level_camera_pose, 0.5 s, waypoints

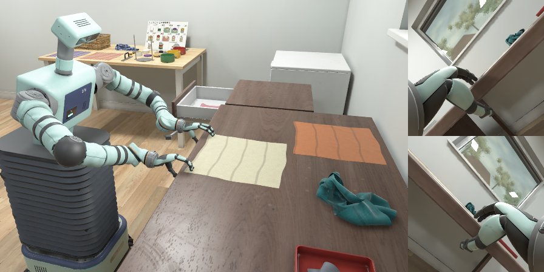R -73 652 1056, 69 71 -17, 69 -71 -17, 58, tips 13 5 105, 17 76 105, 3 75 105. L 8 655 1344, 69 71 -17, -69 71 17, 67, tips 13 0 104, 18 -79 105, 3 -79 105. Base. Camera 1437, 0 43 90, 100 0 0
R482663514569571483569429483058t500500500i500500500m500500500 L502664586569571483431571517067t500500500i500500500m500500500 B500500500

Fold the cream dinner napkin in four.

R481664514568571483569429483055i501496500m500498500 L501664586568571483431570517065i500501500m500502500
